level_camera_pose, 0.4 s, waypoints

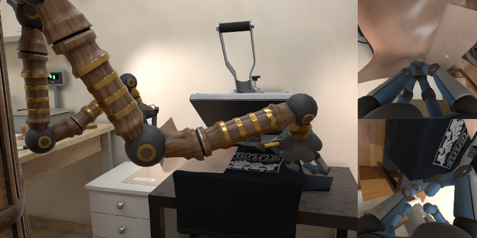R 370 337 1007, 19 76 62, 67 -56 48, 15, tips 0 0 179, 34 0 132, 0 34 133, -34 0 132. L -138 326 1419, 30 94 14, 10 11 -99, 1, tips 0 12 182, 11 4 184, 2 -8 183, -9 0 183. Camera 1222, -1 16 99, 100 4 0
R592584502519576562567444548015t500500500i500500500m500500500r500500500 L465581605530594514510511401001t500500500i500500500m500500500r500500500

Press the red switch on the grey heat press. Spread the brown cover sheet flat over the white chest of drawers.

R588582489518577561567445549015m500501501r501500500 L454582607516594531495532405000t500474483i461496476m498537477r537501477
